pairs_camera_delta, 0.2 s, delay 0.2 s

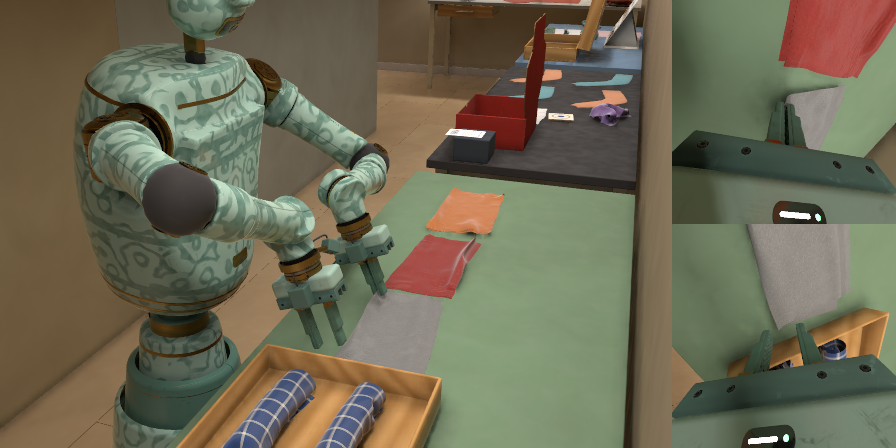R -13 192 1271, 32 92 24, 87 -19 -44, 34. L 86 129 1508, 36 91 22, 86 -23 -46, 2. Base. Camera 1512, 0 -93 -38

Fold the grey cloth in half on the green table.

R: position x=+46 y=+2 z=-23 rotation rx=+5.2 ry=+4.2 rz=+13.0 grip=+10 | L: position x=+0 y=+0 z=+0 grip=-1 | base forward=+0 left=+0 turn_left=+0.0
